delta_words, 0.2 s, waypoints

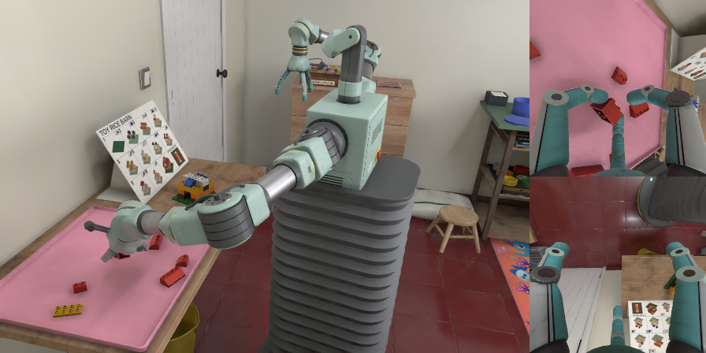R 143 445 1749, 0 100 0, -70 0 -71, 142, tips 0 -82 147, 71 41 147, -71 41 147. L -375 700 1022, -36 71 61, -36 -71 61, 30, tips 0 22 133, 21 -11 133, -21 -11 133. Base. Camera 777, 1 42 91, 100 -3 0

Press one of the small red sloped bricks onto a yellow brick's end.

R right 0 tipaway 0 L left 2 down 7 tipaway 9 ccw 1 tipleft 6 close 15t500500499i484503493m516502492 B500500500
